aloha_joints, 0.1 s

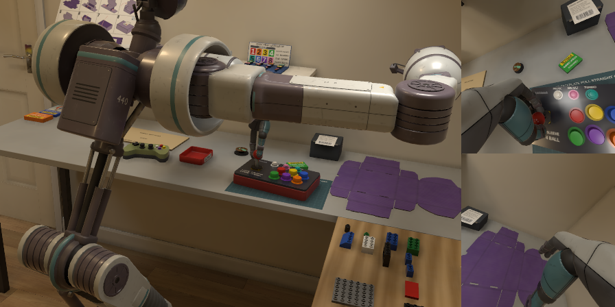R joints 122 84 -90 95 77 -60 23, 714 -634 282, 0 0 -100, 99 -16 0, 119, tips 21 -14 152, 30 130 154, 6 130 155. L joints 110 16 -95 102 76 -95 119, 603 -125 107, -42 -18 -89, -72 -52 45, 24, tips 22 -35 153, 34 -80 155, 9 -80 154. Torso joints 439. Base. Camera -881 -785 729, 83 43 -36, 48 -88 5
[1.926, 0.275, -1.653, 1.775, 1.324, -1.651, 2.084, 0.20, 0.022, -0.035, 0.153, 0.034, -0.080, 0.155, 0.009, -0.080, 0.154, 2.130, 1.466, -1.573, 1.651, 1.352, -1.050, 0.404, 1.00, 0.021, -0.014, 0.152, 0.030, 0.130, 0.154, 0.006, 0.130, 0.155, 0.439, 0.000, 0.000, 0.000]

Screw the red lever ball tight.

[1.958, 0.273, -1.687, 1.775, 1.284, -1.542, 1.567, 0.08, 0.022, -0.051, 0.149, 0.033, -0.072, 0.152, 0.008, -0.073, 0.151, 2.130, 1.466, -1.573, 1.650, 1.353, -1.049, 0.403, 1.00, 0.021, -0.014, 0.152, 0.030, 0.130, 0.154, 0.006, 0.130, 0.155, 0.439, 0.000, 0.000, 0.000]
